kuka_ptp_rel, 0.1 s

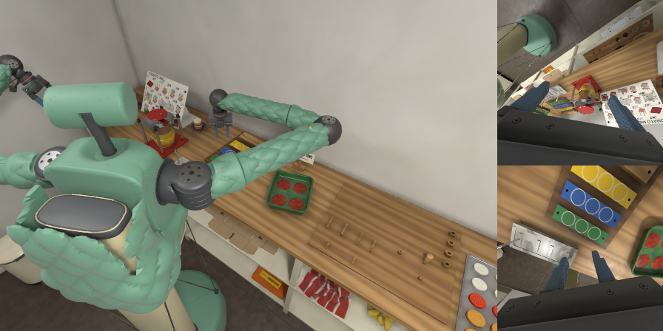R joints 95 56 -91 131 -86 90 64, 577 -192 269, 0 1 -100, 20 -98 -1, 44. L joints 110 99 -88 110 117 -98 -56, 518 640 423, 12 -41 -90, 96 29 0, 110. Torso joints 758. Base. Camera -454 -516 1098, 70 13 -70, 17 -99 -1

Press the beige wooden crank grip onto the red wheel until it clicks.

R: PTP_REL {A1 -0.15, A2 3.22, A3 -0.61, A4 1.26, A5 -0.74, A6 -0.47, A7 -3.89}
L: PTP_REL {A1 -0.14, A2 0.12, A3 -0.21, A4 0.09, A5 -0.11, A6 0.28, A7 -0.18}
SET_torso({t1 3.0})
